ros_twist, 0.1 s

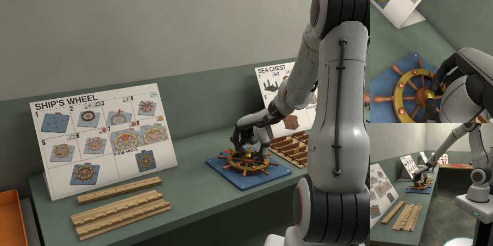R 325 -453 42, 1 0 -100, 92 -38 1, 7, tips 22 46 155, 27 85 156, 9 64 89, -14 61 79, -31 60 72. Base. Camera 81 583 603, 39 -84 -38, -91 -42 -1

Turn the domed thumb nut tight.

twist: {linear: {x: 0.000, y: 0.000, z: 0.000}, angular: {x: 0.00, y: 0.00, z: 0.00}}
gripper: {position: 0.000}
thumb: {thumb_x: 0.000, thumb_y: 0.000, thumb_z: 0.000}
index: {index_x: 0.000, index_y: 0.000, index_z: 0.000}
middle: {middle_x: 0.000, middle_y: 0.000, middle_z: 0.000}
ring: {ring_x: 0.000, ring_y: 0.000, ring_z: 0.000}
little: {little_x: 0.000, little_y: 0.000, little_z: 0.000}
cmd_vel: {linear: {x: 0.000, y: 0.000}, angular: {z: 0.00}}
